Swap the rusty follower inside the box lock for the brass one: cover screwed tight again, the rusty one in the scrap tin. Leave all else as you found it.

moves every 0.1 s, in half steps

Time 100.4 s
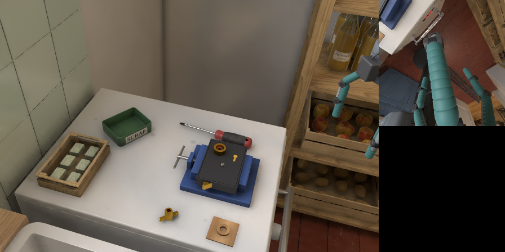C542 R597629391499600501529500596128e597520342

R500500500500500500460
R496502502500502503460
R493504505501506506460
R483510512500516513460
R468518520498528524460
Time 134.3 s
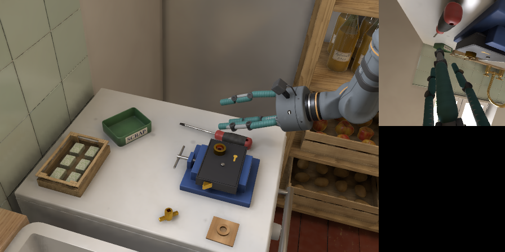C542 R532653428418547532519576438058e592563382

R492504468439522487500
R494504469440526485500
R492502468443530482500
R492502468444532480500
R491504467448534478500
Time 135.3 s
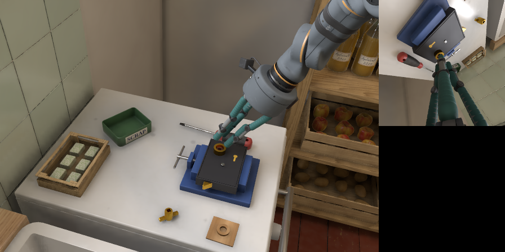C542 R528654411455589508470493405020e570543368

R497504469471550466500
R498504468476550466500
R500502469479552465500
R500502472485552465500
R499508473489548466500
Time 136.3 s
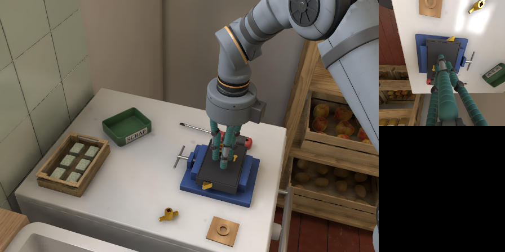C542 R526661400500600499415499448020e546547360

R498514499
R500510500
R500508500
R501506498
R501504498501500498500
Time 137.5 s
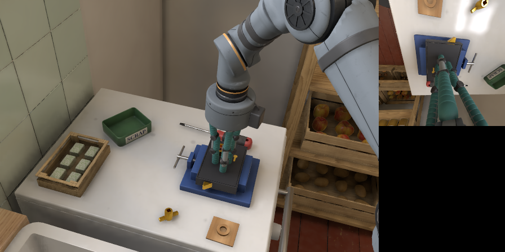C542 R526663400500600500415500448019e545548361

R502500501500500500500
hold
hold
hold
R500500500500500500497
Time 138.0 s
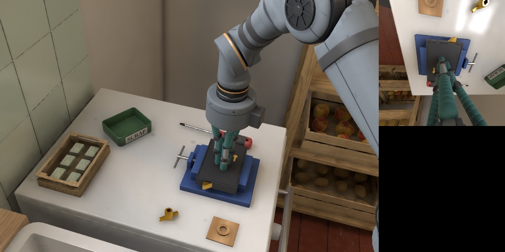C542 R526663400500600500414500448008e545548361

hold
R500500500500498500500
R500500500500484500500
R500500500500464500500
R500500500499436502500
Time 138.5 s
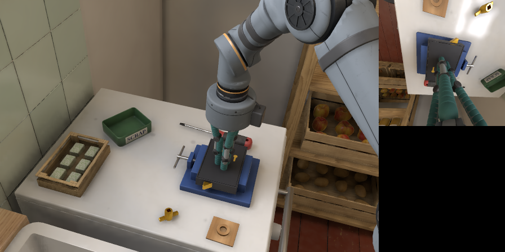C542 R526663400500600500422500437008e545548361

R500500500499410502500
R500500500500398500500
R500500500500394500500
R500500500499394502500
R500500500499394502500
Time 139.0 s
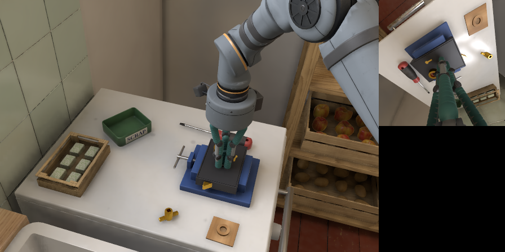C542 R526663400500600500503500400008e547548362

R500500500500394500500
R500500500500394500500
R500500500499394502500e513504506
R500500500499394502500
R499500502500394500500
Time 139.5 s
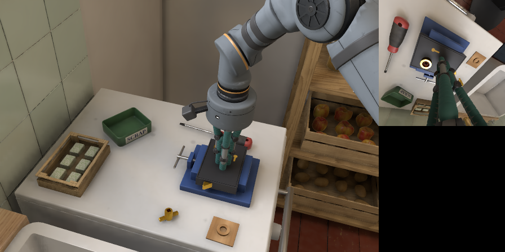C542 R526663400500600500585500448008e549549362

R499500502500394500500
R499500502499396502500
R499500502499396502500
R499500502500394500500
R499500502500394500500
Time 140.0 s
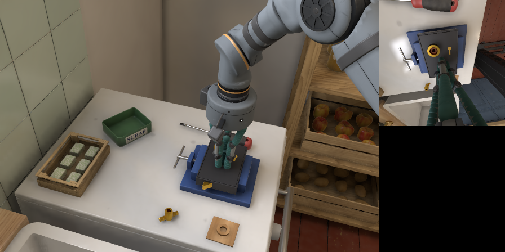C542 R526663400500600500591500542008e550549363

R499500502500394500500
R499500502500394500500
R499500502499394502500
R499500502499394502500
R499500502500394500500
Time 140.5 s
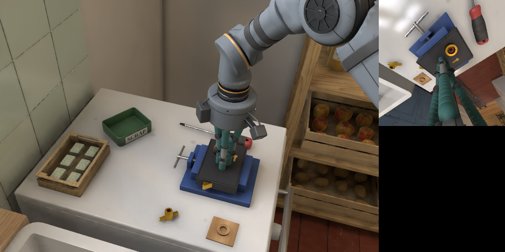C542 R526663400499600500514500599008e552550363

R499500502500394500500
R499500502500394500500
R499500502500394500500e510508500
R499500502500394500500
R499498502500394500500
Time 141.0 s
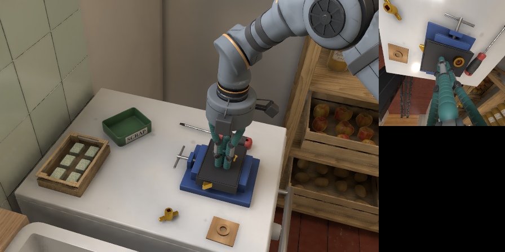C542 R526663400500600500425500566008e553551363

R499500502500394500500
R499500502500400500500
R499498502500424500500
R499498502500450500508
R499498502500476500500
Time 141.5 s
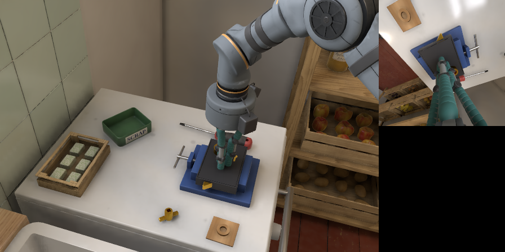C542 R526663400500600500400500494010e554552363

R500500500
R501502498500500500500
R501502498500502500500
R500500500500516500500
R500500500500536500500
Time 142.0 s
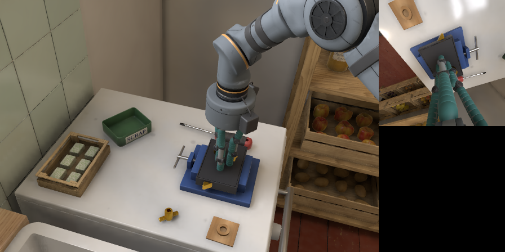C542 R526663400500600500400500496016e553552363

R500500500500566500500
R500500500500592500500
R500500500502604501500
R500500500503608500500
R500500500500608500500
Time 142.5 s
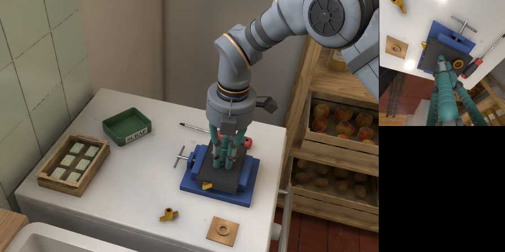C542 R526663400500600500429500570016e553550363

R500500500500608500500
R500500500500608500500e500500500
R501500498500608500500
R503500500500608500500
R500500500501606498500
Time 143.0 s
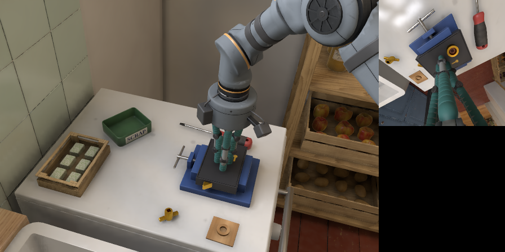C542 R527663400499600500522500598016e552550363

R498500499501606498500
R498500499500608500500
R500500500500608500500
R500500500500606500500
R500500500501606498500
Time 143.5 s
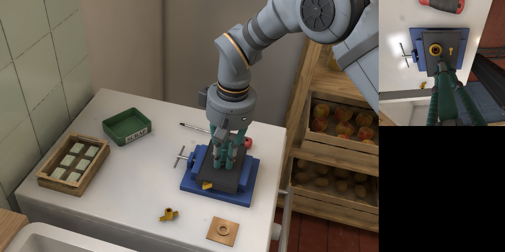C542 R526663400500600499594500534016e550549363

R500500500501608498500
R500500500501608498500
R500500500503608500500e500500500
R500500500503606500500
R500500500500606500500
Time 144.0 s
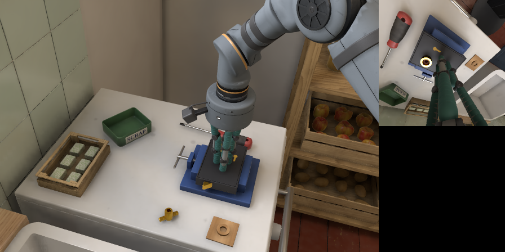C542 R526663400500600500579500439016e549549362

R498500499500608500500
R498500499500608500500
R500500500501608498500
R502500501501608498500
R500500500501606498500
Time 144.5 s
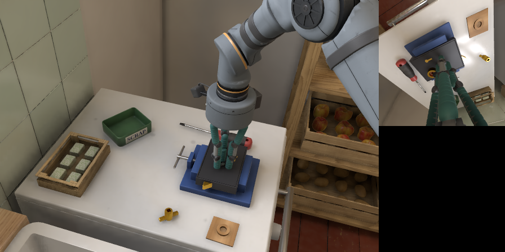C542 R526663400500600500491500400016e547548362

R500500500501606498500
R501500498501606498500
R501500498501602498500
R500500500500578500500
R499500502500550500500
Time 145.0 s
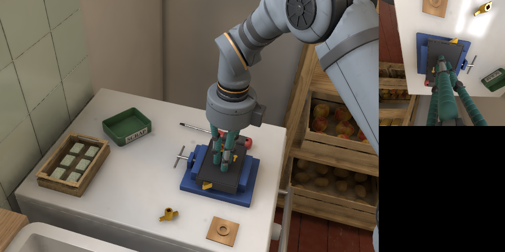C542 R526663400500600500416500446016e545548361

R500500500500526500500
hold
hold
hold
R500500500500498500490
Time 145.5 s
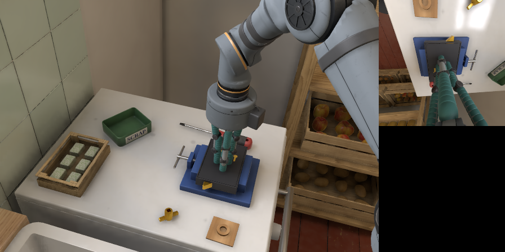C542 R526663400500600500410499456016e545548361

hold
hold
hold
hold
hold
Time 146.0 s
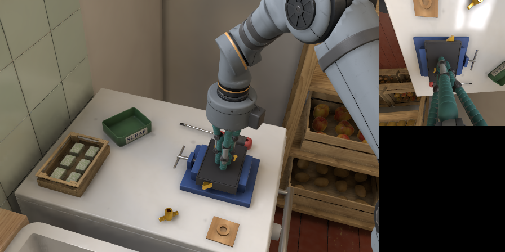C542 R526663400500600500410500456008e545548361

R498500499500500500497
hold
hold
hold
R500500500500492500500
R500500500500476500500
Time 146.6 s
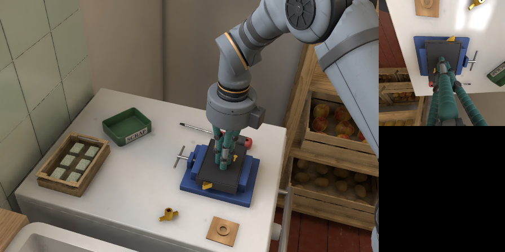C542 R526663400500600500412500452008e545548361

R500500500500450500500
R498500499500420500500
R500500500500400500500
R500500500499394502500
R500500500499394502500
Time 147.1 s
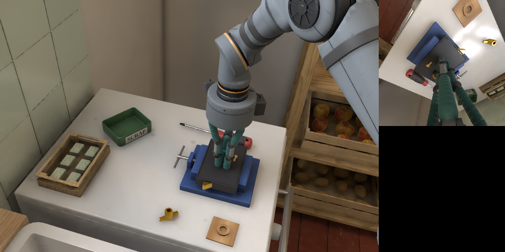C542 R526663400500600500475500403008e546548361

R500500500500394500500
R500500500500392500500e511502506
R500500500499392502500
R500500500499394502500
R500500500500394500500
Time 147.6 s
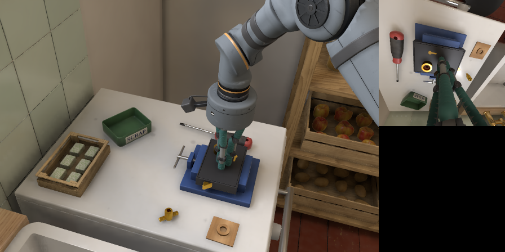C542 R526663400500600500568500427008e548548362

R500500500500394500500
R500500500497394500500
R500500500497392500500
R500500500500392500500
R500500500500394500500
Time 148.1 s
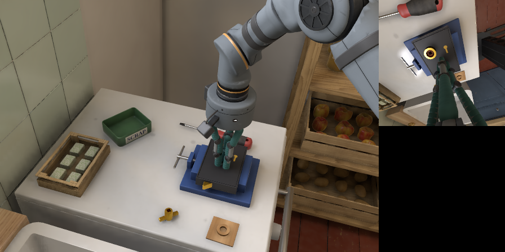C542 R526663400500600500598500518008e550549363

R499500502499394502500
R499500502499394502500
R499500502500392500500
R499500502500392500500
R499500502500394500500
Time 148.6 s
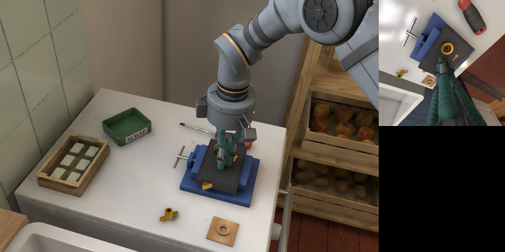C542 R526663400500600500538500593008e551549363

R499500502500394500500e510506500
R499500502499392502500
R499500502499392502500
R499500502500394500500
R499500502500394500500
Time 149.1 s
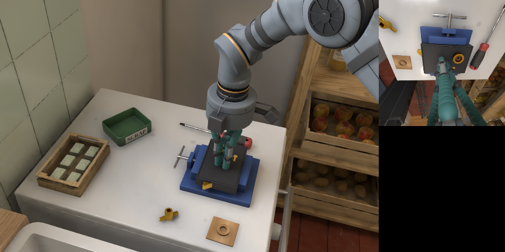C542 R526663400500600500443500582008e553551363

R499500502500392500500
R499500502500392500500
R499500502500394500500
R499500502500410500500
R499500502500436500500
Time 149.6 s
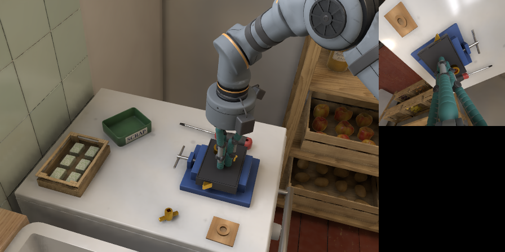C542 R526663400500600500400500505008e553551363

R499500502500462500508
hold
hold
hold
R500500500500510500500
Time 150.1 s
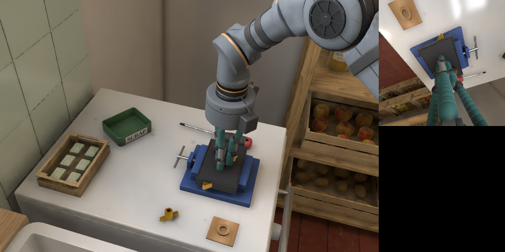C542 R526663400500600500400500494016e553551363

R501500498500524500500
R500500500500550500500
R500500500500580500500
R502500501502600501500e503498500
R500500500502606501500
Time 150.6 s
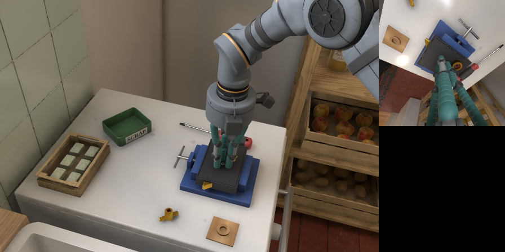C542 R526663400500600500418500557016e553551363

R501500498500608500500
R500500500500608500500
R500502500501608498500
R500500500501608498500
R500500500500606500500
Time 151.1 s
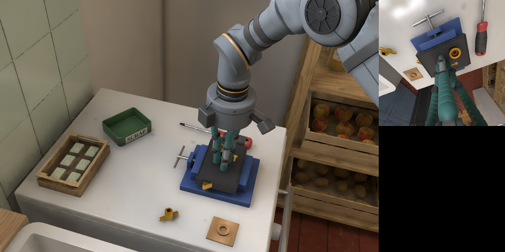C542 R526663400500600500504500600016e552550363

R500500500500606500500
R500500500500608500500e499500502
R498500499500608500500
R501500498500608500500
R500500500501608498500
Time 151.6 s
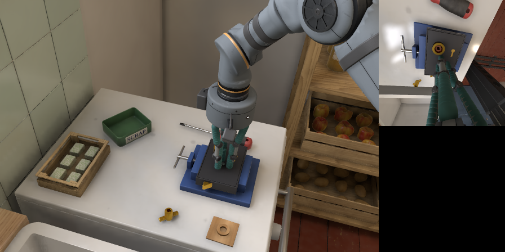C542 R527663400500600499587501550016e551549363

R499500502501606498500
R500500500501606498500
R501500498503608500500
R500500500503608500500
R500500500500608500500
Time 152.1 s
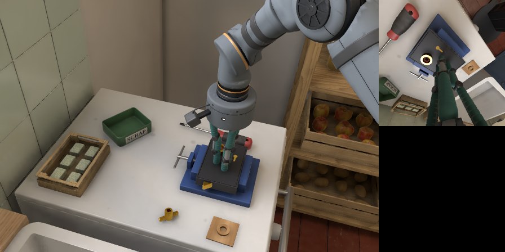C542 R526663400500600500589500454016e549548362

R500500500500606500500
R500500500501606498500e500500500
R498500499501608498500
R501500498500608500500
R500500500500608500500
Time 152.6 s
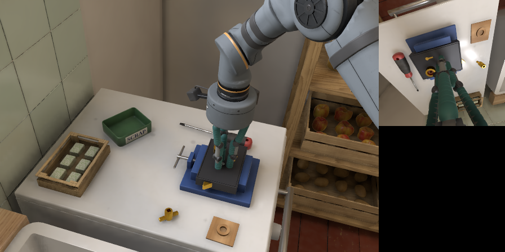C542 R526663400500600499508499400016e548548362

R498500499501606498500
R500500500501606498500
R500500500501606498500
R500500500501606498500
R500502500501592498500
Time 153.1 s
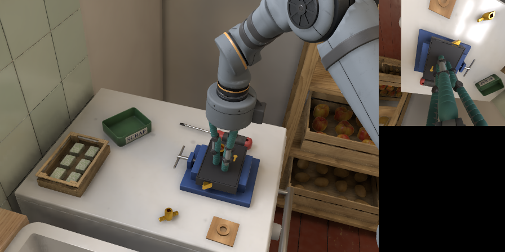C542 R526663400500600500422500438016e546548361

R500502500501566498500
R500500500500538500500
hold
hold
hold
R500500500500500500490
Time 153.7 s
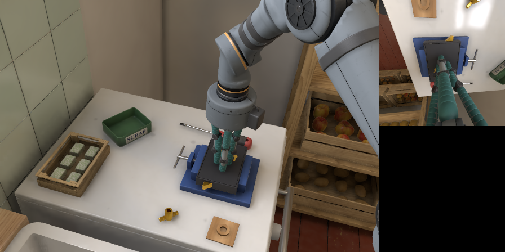C542 R526663400500600500409500459016e545548361

hold
hold
hold
hold
R498500499500500500497
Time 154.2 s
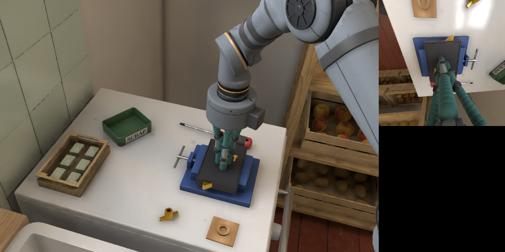C542 R526663400500600500409500459008e545548361

hold
hold
R500500500500490500500
R500500500500474500500
R500500500500450500500
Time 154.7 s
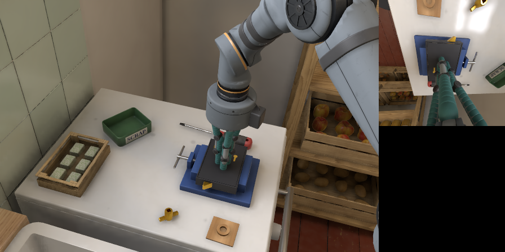C542 R526663400500600500415500447008e545548361

R498500499500420500500
R500500500500400500500
R500500500499394502500
R500500500499392502500
R500500500499392502500
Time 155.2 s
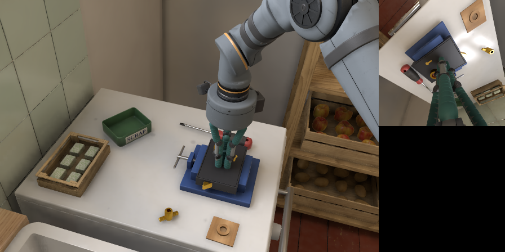C542 R526663400500600500493500400008e547548362

R500500500500392500500
R500500500500392500500
R500500500500392500500e512504504
R500500500499394502500
R500500500499394502500
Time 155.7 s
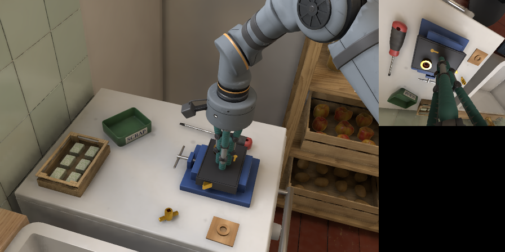C542 R526663400500600500580500441008e549548362

R500500500500392500500
R500500500500392500500
R500500500497392500500
R499500502497394500500
R499500502500394500500
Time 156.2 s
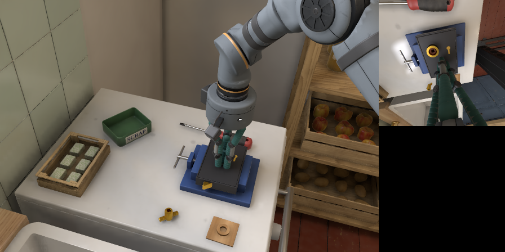C542 R526663400500600499593500536008e550549363

R500500500500392500500
R499500502500392500500
R499500502499392502500
R499500502499392502500
R499500502500392500500
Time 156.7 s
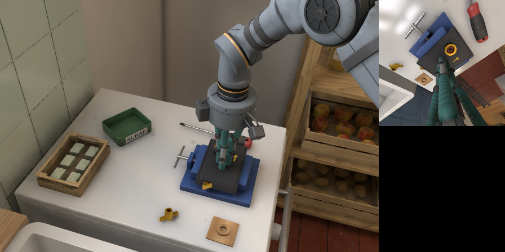C542 R526663400500600500519500598008e551550363

R499500502500392500500
R499500502500392500500
R499500502500394500500
R499500502500394500500e510508500
R499500502499392502500
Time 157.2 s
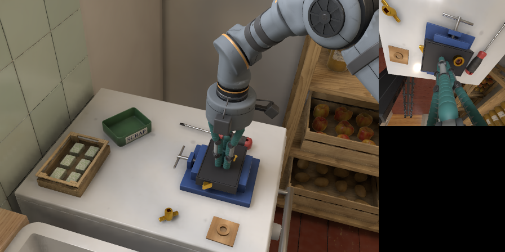C542 R526663400500600500427500569008e553551363

R500500503499392502500
R499500502500392500500
R499500502500408500500
R499500502500436500500
R499500502500462500508
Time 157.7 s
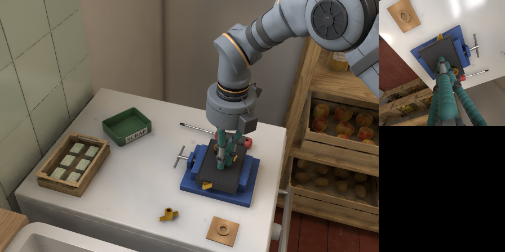C542 R526663400500600500400500496008e554552363

hold
hold
hold
R503500500500510500500
R500500500500524500500
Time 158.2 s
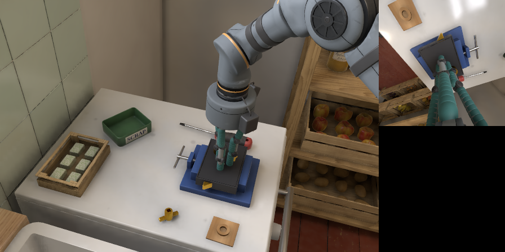C542 R526663400500600500400500498016e554552363

R500500500500550500500
R500500500500580500500
R500500500501600498500
R500500500501606498500
R500500500501608498500
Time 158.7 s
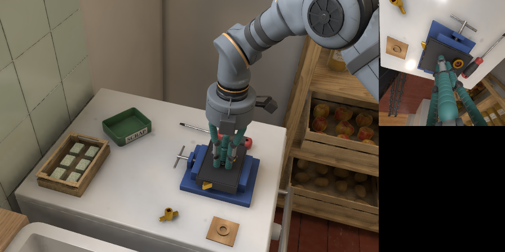C542 R526663400500600500430500571016e553551363

R500500500502608501500
R501500498502608501500
R501500498500608500500e500500500
R498500499500608500500
R500500500501606498500
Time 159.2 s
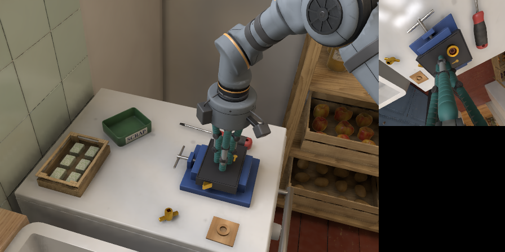C542 R526663400500600500523500597016e552550363

R500500500501606498500
R500500500500608500500
R500500500500608500500
R500500500500608500500
R498500499500606500500
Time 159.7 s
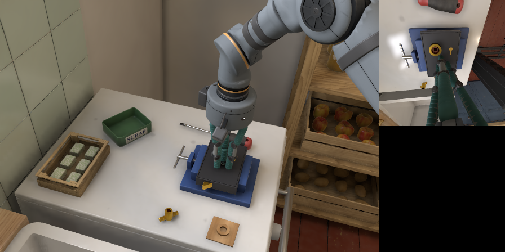C542 R526663400500600499595500533016e550549363

R500500500501606498500
R500500500501608498500
R500500500501608498500e500500500
R500500500501608498500
R502500501503606500500
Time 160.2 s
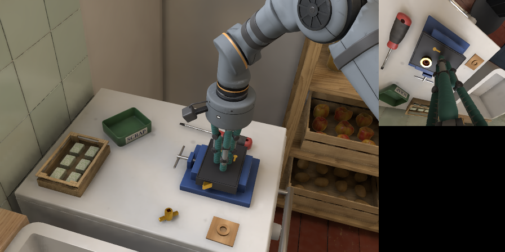C542 R527663400500600500578500438016e549549363

R500500500502606501500
R498500499500608500500
R500500500501608498500
R500500500501606498500
R498500499501606498500
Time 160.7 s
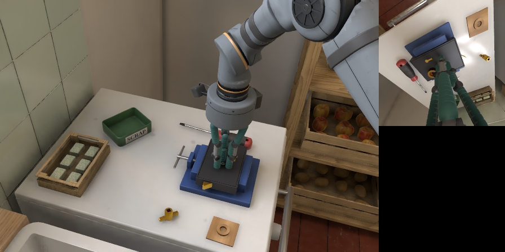C542 R526663400500600500490500401016e547548362

R500500500501608498500
R500500500500608500500
R500500500500606500500
R501500498501590498500
R501500498501564498500
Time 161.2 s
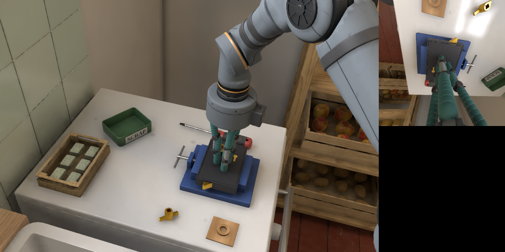C542 R526663400500600500415500448016e545548361

R500500500501538498500
R499500502500516500500
hold
hold
hold
R501500498500500500490
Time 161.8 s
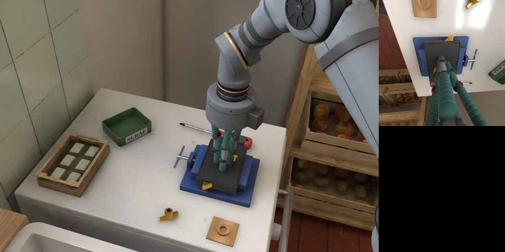C542 R526663400500600500409500458016e545548361

hold
hold
hold
hold
hold
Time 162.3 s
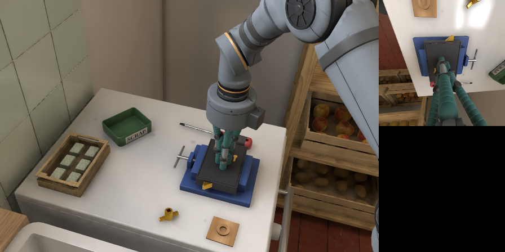C542 R526663400500600500409500458008e545548361

R498500499500498500497
hold
R498500499500492500500
R500500500500476500500
R500500500500450500500
